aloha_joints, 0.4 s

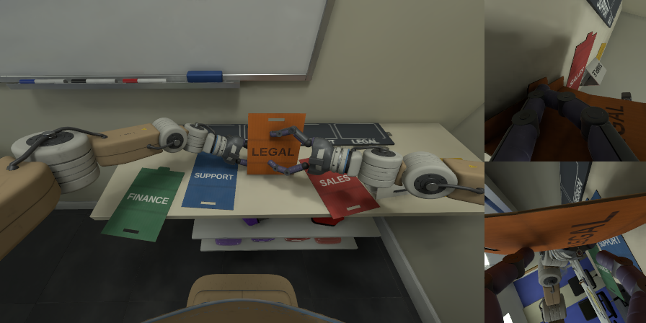R joints 77 56 -100 118 3 -4 -84, 454 -87 881, 47 85 -25, -49 1 -87, 66, tips 0 -41 146, 0 41 147. L joints 77 13 -97 62 -19 32 -100, 479 -81 801, -2 -92 -40, 33 -38 86, 0, tips 0 -17 140, 0 -25 158. Torso joints 373. Base. Head 0 50. Camera 112 -1 1237, 64 0 -77, 0 -100 0
[1.345, 0.219, -1.689, 1.091, -0.327, 0.563, -1.741, 0.00, 0.000, -0.017, 0.140, 0.000, -0.025, 0.158, 1.336, 0.982, -1.747, 2.058, 0.058, -0.062, -1.467, 0.52, 0.000, -0.041, 0.146, 0.000, 0.041, 0.147, 0.373, 0.000, 0.000, 0.000, 0.000, 0.872]

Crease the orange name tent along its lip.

[1.342, 0.217, -1.696, 1.089, -0.332, 0.557, -1.744, 0.00, 0.000, -0.033, 0.126, 0.000, -0.021, 0.158, 1.299, 1.034, -1.791, 2.185, 0.142, -0.142, -1.590, 0.53, 0.000, -0.042, 0.146, 0.000, 0.041, 0.147, 0.372, 0.000, 0.000, 0.000, 0.000, 0.872]
